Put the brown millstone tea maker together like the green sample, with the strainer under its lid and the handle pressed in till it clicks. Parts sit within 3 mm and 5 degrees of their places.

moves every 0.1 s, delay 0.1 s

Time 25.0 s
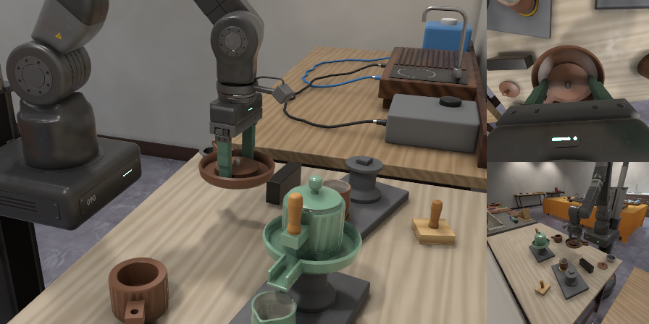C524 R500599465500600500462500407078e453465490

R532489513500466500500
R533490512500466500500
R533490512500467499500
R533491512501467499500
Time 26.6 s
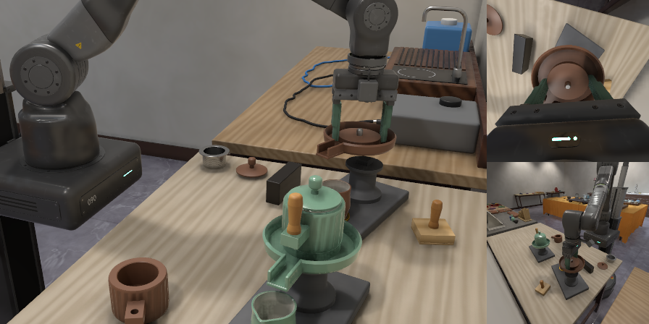C524 R557594487500600500600500499078e481483500

R504502501
hold
hold
R499497499500500500500
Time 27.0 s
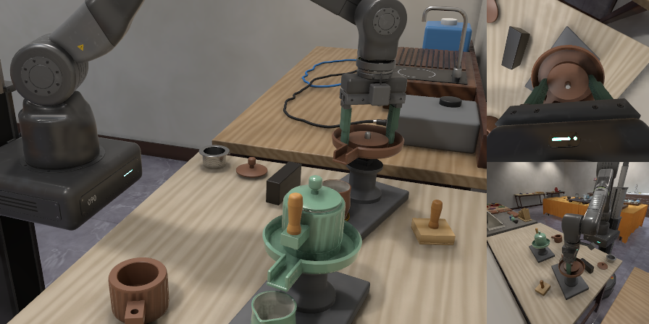C524 R560596488500600500599500512078e484485501

hold
R499499500
R499503500
R499507500
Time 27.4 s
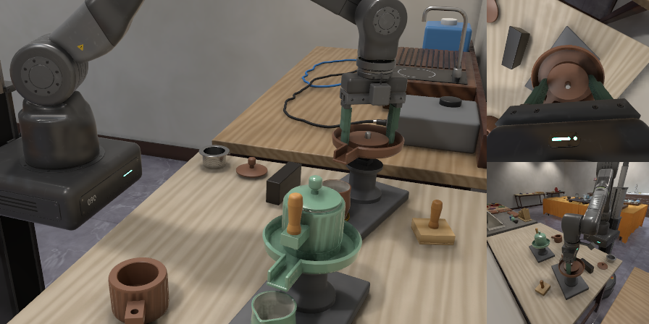C524 R560596488500600500599500512078e484485501

R499509499
R498509499
R499507500
R499506500
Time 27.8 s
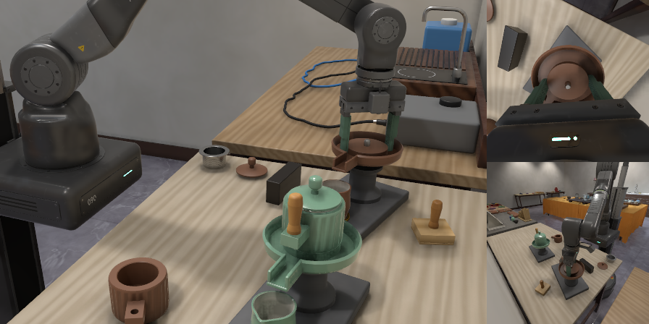C524 R560600488500600500599500512078e486487501

R499502500
hold
hold
R499498500
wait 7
R499499500500500500510
hold
hold
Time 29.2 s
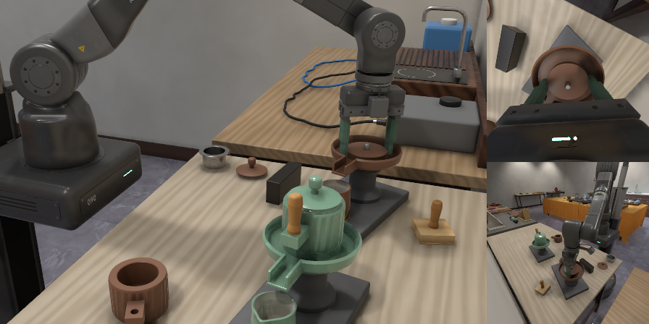C524 R560601488500600500599500512078e486488501

hold
hold
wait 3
R498499499
hold
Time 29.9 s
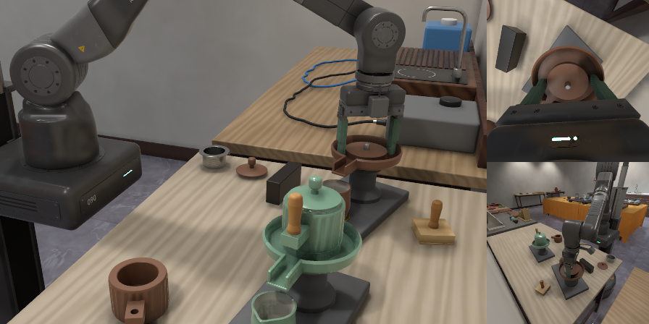C524 R560601488500600500599500512088e486488501

hold
R498497499
R498489499
R497480498501501499500
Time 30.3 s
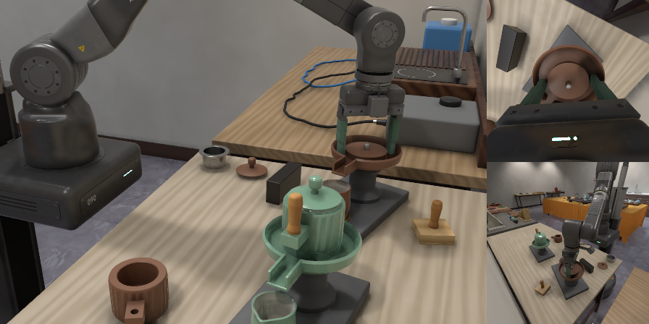C524 R560601488500600500599501512088e486487501

R487474490501503499500
R475474480500506500500
R465481471500507500500
R460490466500507500516
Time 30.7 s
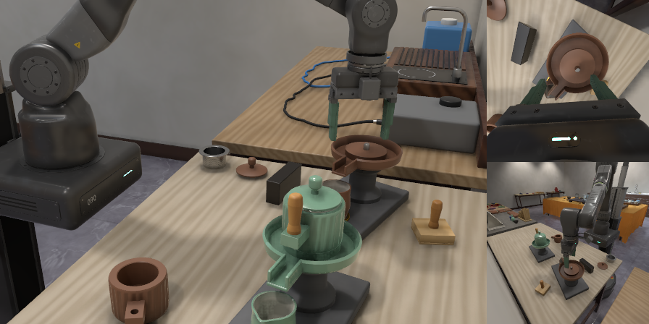C524 R553591482500600500600500506088e479481499

R457497465500508500500
R457500465500508501500
R457502465500508501500
R457504465500507500500
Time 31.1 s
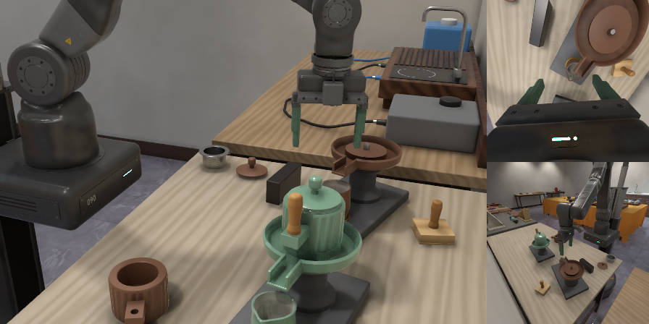C524 R535590467500600500600500495104e468473492

R457505465500507500500
R457506465499508500500
R457507465499508501500
R457508466500508501500
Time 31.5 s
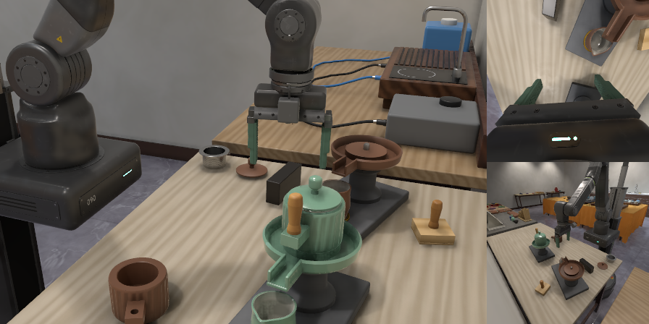C524 R517592452501600500599500483104e460469485

R458508466500508500500
R458509466499507500500
R457509466499507500500
R457510466500508500500
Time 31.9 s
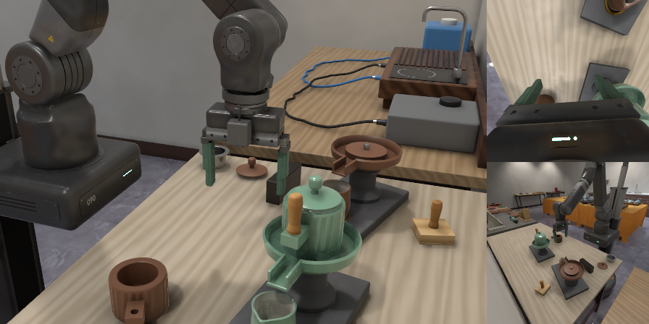C524 R499596437500600500596500472104e454467477

R458510466500508501500
R459511466499508501500
R458511466499508500500
R459512467500507500500
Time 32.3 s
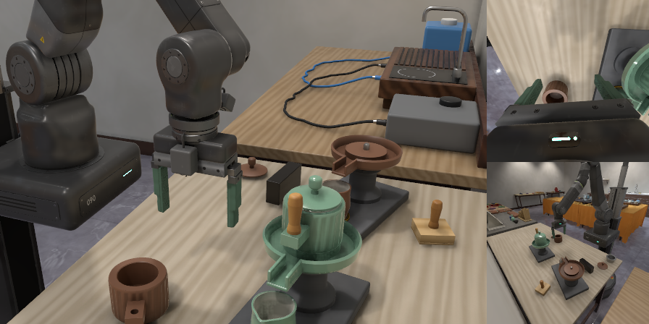C524 R481601422500600500592500461104e450468468

R462512470500507501500
R467511473499506501500
R475508480499505500500
R483505487499503500500
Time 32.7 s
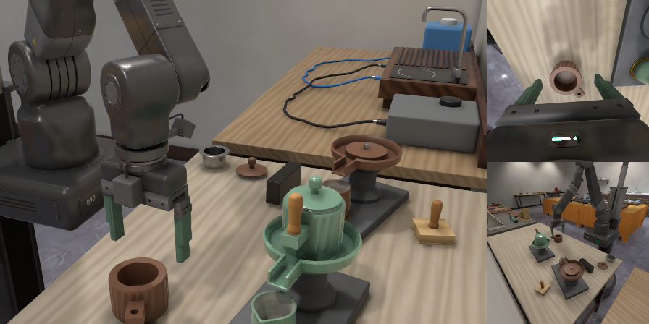C524 R466606409500600501588500452104e446470457

R492502494
R497500499
hold
hold
hold
